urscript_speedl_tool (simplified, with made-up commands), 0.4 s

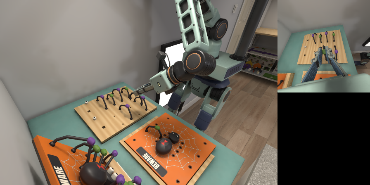R 8 352 522, -60 66 46, 61 0 79, 14. Camera 486, 1 57 82, 100 -2 0

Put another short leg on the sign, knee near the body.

speedl(in_tool([-0.019, -0.031, -0.123, 0.99, -0.32, -1.00]), a=5)
rq_move(239)
